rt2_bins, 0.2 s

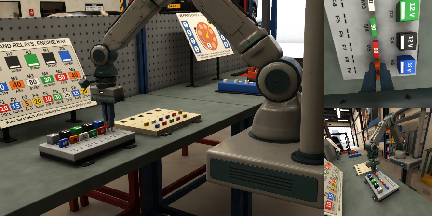R 575 151 919, -1 0 -100, 100 -1 -1, 8. Base. Camera -342 1062 1247, 59 -78 -22, -80 -60 -4

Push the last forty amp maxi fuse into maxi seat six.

0 128 128 121 128 128 128 244 128 128 128
